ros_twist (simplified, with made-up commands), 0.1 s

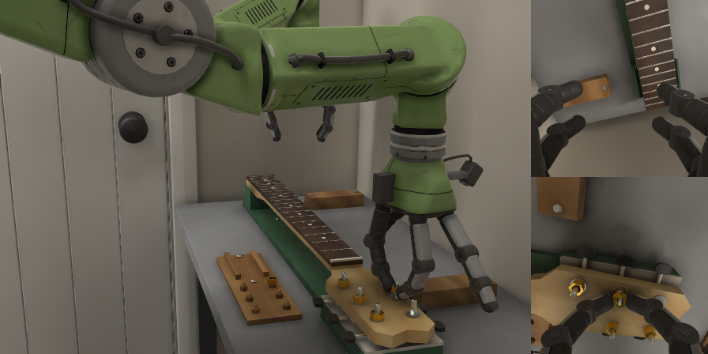R 473 -83 926, 0 0 -100, 23 -97 0, 126, tips 18 -104 128, 18 103 128, -18 12 145, -18 -13 145. L 482 412 1015, 0 0 -100, -97 26 0, 66, tips 19 41 146, 18 -41 146, -18 -41 146, -18 41 146. Base. Camera 159 -706 1222, 22 94 -24, 97 -23 0

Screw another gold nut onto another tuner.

right_twist: {linear: {x: -0.001, y: -0.002, z: -0.018}, angular: {x: 0.00, y: 0.00, z: 0.00}}
right_gripper: {position: 0.126}
right_thumb: {thumb_x: 0.000, thumb_y: 0.000, thumb_z: 0.000}
right_index: {index_x: 0.000, index_y: 0.000, index_z: 0.000}
right_middle: {middle_x: 0.000, middle_y: 0.000, middle_z: 0.000}
right_ring: {ring_x: 0.000, ring_y: 0.000, ring_z: 0.000}
left_twist: {linear: {x: 0.000, y: 0.000, z: 0.000}, angular: {x: 0.00, y: 0.00, z: 0.00}}
left_gripper: {position: 0.066}
left_thumb: {thumb_x: 0.000, thumb_y: 0.000, thumb_z: 0.000}
left_index: {index_x: 0.000, index_y: 0.000, index_z: 0.000}
left_middle: {middle_x: 0.000, middle_y: 0.000, middle_z: 0.000}
left_ring: {ring_x: 0.000, ring_y: 0.000, ring_z: 0.000}
cmd_vel: {linear: {x: 0.000, y: 0.000}, angular: {z: 0.00}}
